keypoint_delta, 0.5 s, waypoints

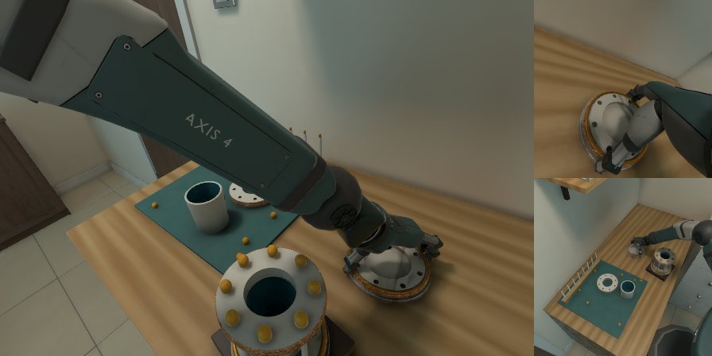R 155 407 303, 0 99 12, 99 -2 15, 96, tips 15 -20 118, 22 116 118, 4 116 119. Base. Camera 425, -7 57 82, 99 13 0

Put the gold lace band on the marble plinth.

R490466504501500499501500501t500494497i500506495m500506495 B500500500
